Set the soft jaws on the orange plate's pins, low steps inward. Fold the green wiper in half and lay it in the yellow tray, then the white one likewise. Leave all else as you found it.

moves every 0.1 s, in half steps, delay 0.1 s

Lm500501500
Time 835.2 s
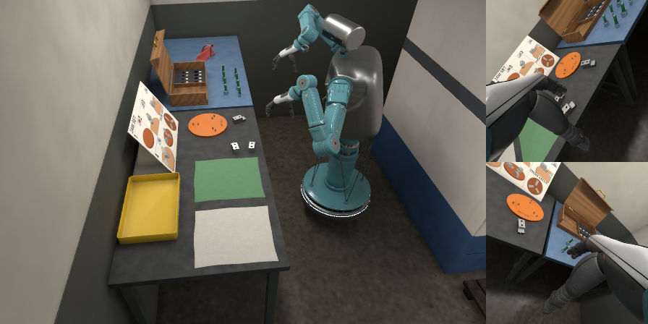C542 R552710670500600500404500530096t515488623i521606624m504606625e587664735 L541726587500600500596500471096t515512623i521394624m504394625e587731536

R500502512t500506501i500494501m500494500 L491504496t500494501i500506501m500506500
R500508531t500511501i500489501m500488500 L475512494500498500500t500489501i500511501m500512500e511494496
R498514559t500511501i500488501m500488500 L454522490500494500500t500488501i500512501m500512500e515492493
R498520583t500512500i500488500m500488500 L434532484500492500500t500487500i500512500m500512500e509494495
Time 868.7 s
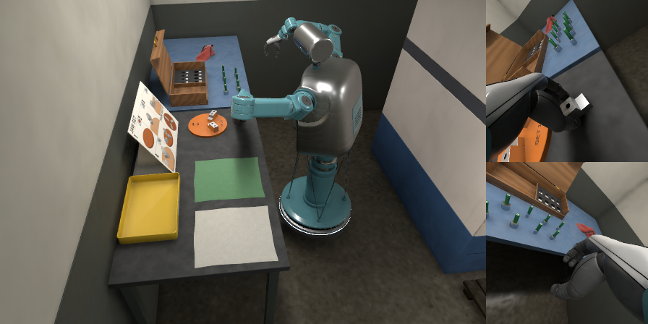C542 R540728751499600500411499546052t515513624i521580625m504580625e629700760 L489765634500600500547500412028t516475625i521432626m504431625e497689545

Lt499500499i500506500m500505500
Li500501499m500505500
Lt500494499i500504499m500500499
Lt501486497i500506498m500500499
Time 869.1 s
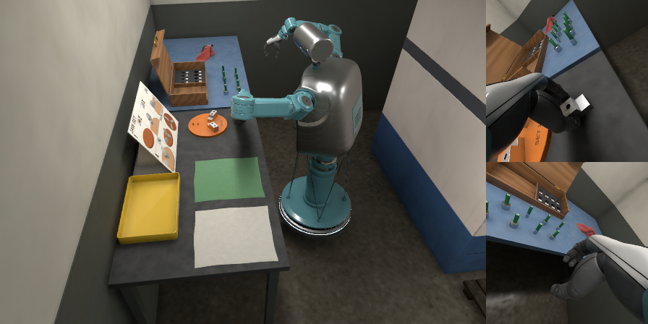C542 R540728751500600500411499546052t515513624i521580625m504580625e629700760 L489765635500600500547500412025t515477625i521436626m504436626e497689545

L500500500t502480495i499510497m500502498
Lt502481495i499511496m500505498
hold
L500496500t502483496
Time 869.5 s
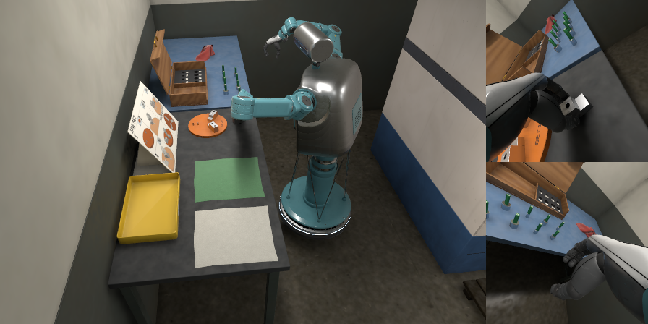C542 R540728751500600500411499546052t515513624i521580625m504580625e629700760 L489765634500600500547500412023t515473624i521436625m504435625e497689545

L500482500
L498462501
L490436499500502500500
L479422496499504503500e524470481
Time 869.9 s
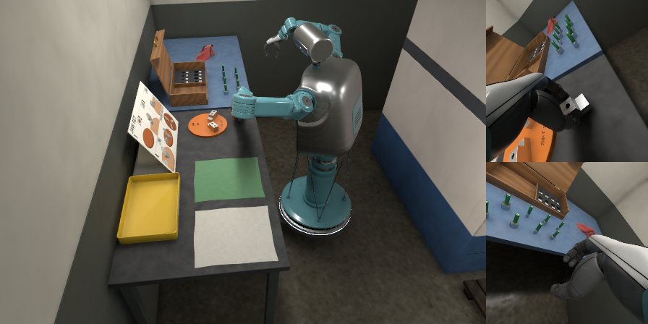C542 R540728751500600500411499546052t515513624i521580625m504580625e629700760 L488760634500600500546500411023t515473625i521435625m504435625e498686545

L448440491501510502500e516490481
L416472485500514500500e503510486
L400492481500516500500
L399498479500518500500
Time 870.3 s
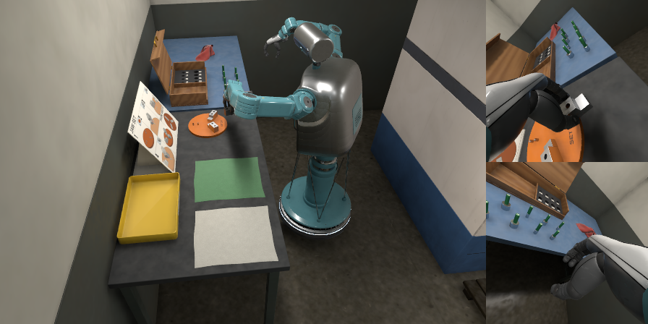C542 R540728751499600500411499546052t515513624i521580625m504580625e630700760 L475749632500600500540500408023t515473625i521435625m504435625e501684541

L399498479500518500500
L399500479498518501500
L400500481499518503500
L400500481499518503500
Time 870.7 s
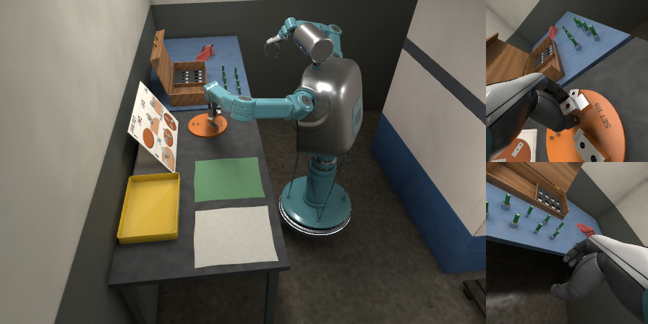C542 R540728751500600500411499546052t515513624i521580625m504580625e630700760 L454749628500600500527500404023t515473625i521435625m504435625e497689544

L403508481501516502500
L413516482501516502500
L442528488
L474532495498504501500
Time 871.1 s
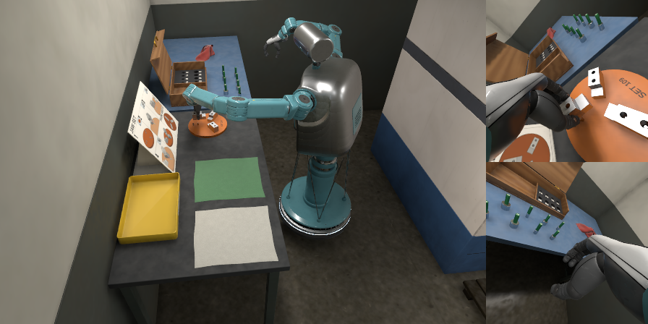C542 R540728751500600500411499546052t515513624i521580625m504580625e630700760 L435752624500600501515501401023t515473625i521435625m504435625e491695554

L493522497
L499508498
hold
hold
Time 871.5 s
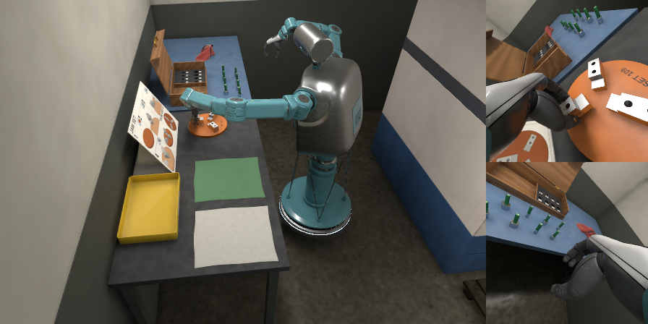C542 R540728751500600500411499546052t515513624i521580625m504580625e630700760 L433756624500600500514500401023t515473625i521435625m504435625e489698557

hold
L500504500
L500508500
L500512500498502501500
L499510498
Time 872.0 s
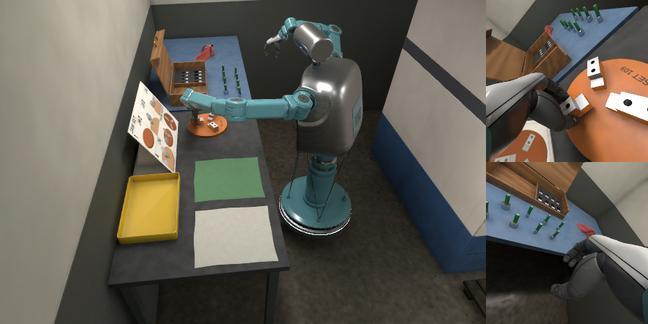C542 R540728751500600500411499546052t515513624i521580625m504580625e630700760 L433757624500600500514500401023t515473625i521435625m504435625e489699557

L499510498501502502500
L500510500
L500512500
L500512500
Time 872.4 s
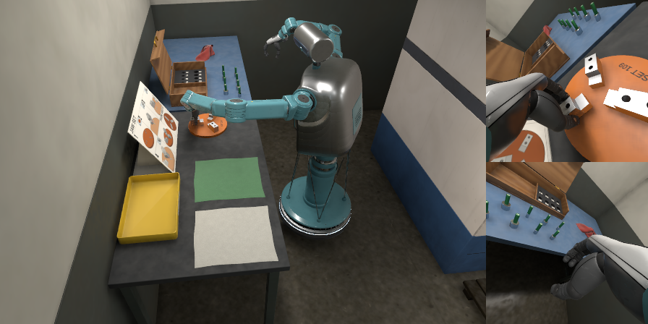C542 R540728751500600500411499546052t515513624i521580625m504580625e630700760 L433759624499600500513500401023t515473625i521435625m504435625e489700557

L500510500
L500510500
L500510500
hold
